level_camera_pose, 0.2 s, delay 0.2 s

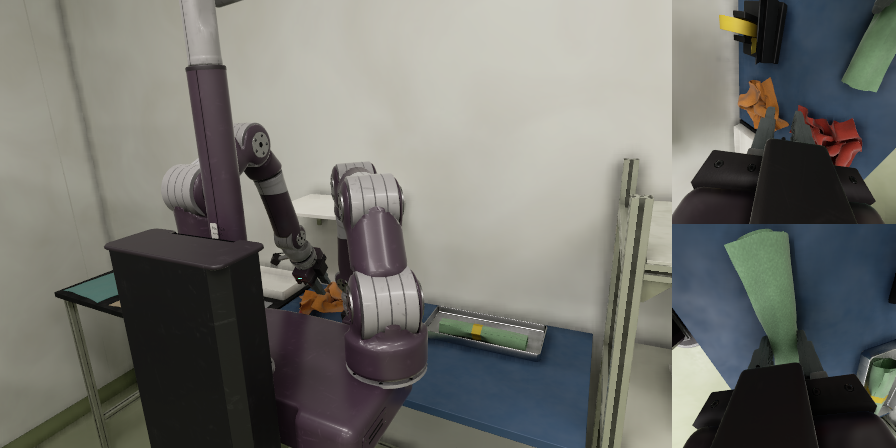R 38 629 1027, 12 97 20, 51 -23 83, 36. L -71 505 1161, 29 82 49, -41 57 -71, 26. Base. Camera 1480, -2 27 96, 100 6 0
R510657507512597520551477583036 L482626540529582549459557429026 B500500500

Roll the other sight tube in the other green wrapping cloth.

R510657508501600502552498585032
